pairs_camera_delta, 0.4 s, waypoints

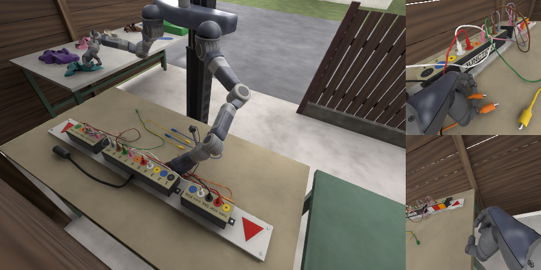R -681 -429 1190, 54 84 1, -71 46 -53, 11, tips 18 28 106, 18 65 108, 7 43 75, -10 41 66, -22 39 59. L -124 143 857, -31 38 87, 82 -36 44, 0, tips 16 -34 106, 25 -55 108, 7 -44 68, -10 -39 60, -21 -40 54. Base. Camera 1482, 6 -72 -70

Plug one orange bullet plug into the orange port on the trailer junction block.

R: position x=+0 y=+0 z=+0 rotation rx=+0.1 ry=+0.0 rz=+0.0 grip=+1 thumb thumb_x=+0 thumb_y=+0 thumb_z=+0 index index_x=+0 index_y=+0 index_z=+0 middle middle_x=+0 middle_y=+0 middle_z=+0 ring ring_x=+0 ring_y=+0 ring_z=+0 little little_x=+0 little_y=+0 little_z=+0 | L: position x=+0 y=+2 z=+2 rotation rx=+0.7 ry=+0.2 rz=+0.2 grip=-1 thumb thumb_x=+2 thumb_y=-12 thumb_z=-6 index index_x=-5 index_y=+9 index_z=-6 middle middle_x=+0 middle_y=+0 middle_z=-4 ring ring_x=+0 ring_y=-2 ring_z=-2 little little_x=+0 little_y=-1 little_z=-3 | base forward=+0 left=+0 turn_left=+0.0
